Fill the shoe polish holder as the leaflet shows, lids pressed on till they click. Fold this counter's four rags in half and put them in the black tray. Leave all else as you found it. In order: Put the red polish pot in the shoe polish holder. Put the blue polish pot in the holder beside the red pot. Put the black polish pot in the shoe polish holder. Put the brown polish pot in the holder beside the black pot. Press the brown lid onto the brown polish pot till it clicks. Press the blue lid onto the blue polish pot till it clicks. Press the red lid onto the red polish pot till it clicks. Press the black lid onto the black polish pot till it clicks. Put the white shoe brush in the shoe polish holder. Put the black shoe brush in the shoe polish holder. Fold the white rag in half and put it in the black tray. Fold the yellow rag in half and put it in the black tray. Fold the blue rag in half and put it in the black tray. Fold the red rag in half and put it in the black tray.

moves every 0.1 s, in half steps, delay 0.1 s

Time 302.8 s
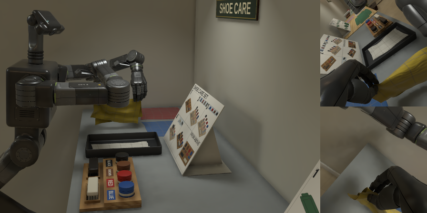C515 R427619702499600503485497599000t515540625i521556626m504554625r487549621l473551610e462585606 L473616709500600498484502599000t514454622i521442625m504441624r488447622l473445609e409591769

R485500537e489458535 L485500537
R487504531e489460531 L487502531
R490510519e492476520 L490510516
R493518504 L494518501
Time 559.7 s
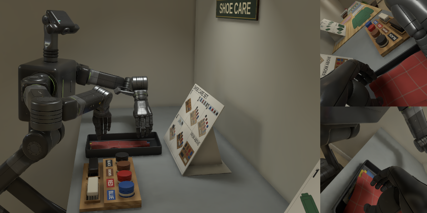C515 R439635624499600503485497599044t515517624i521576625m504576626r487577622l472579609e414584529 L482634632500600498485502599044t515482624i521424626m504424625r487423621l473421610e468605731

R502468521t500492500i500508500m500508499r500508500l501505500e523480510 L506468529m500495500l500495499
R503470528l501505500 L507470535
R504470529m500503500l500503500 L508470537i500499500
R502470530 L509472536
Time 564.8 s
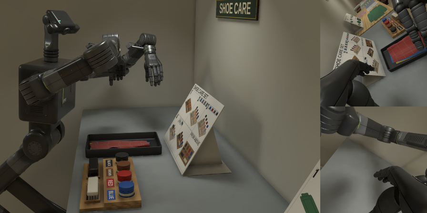C515 R450588681500600503507497600096t515488623i521606624m504606625r487607622l472603603e451547578 L492593702500600498473502596096t515512623i521395624m504394625r487393622l472395602e446586776

hold
hold
hold
hold
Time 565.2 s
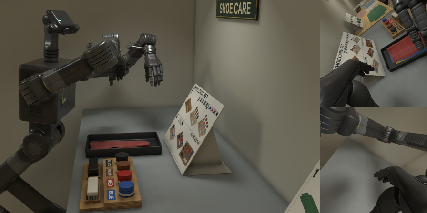C515 R450588681500600503507497600096t515488623i521606624m504606625r487607622l472603603e451547578 L492593702500600498473502596096t515512623i521395624m504394625r487393622l472395602e446586776

done
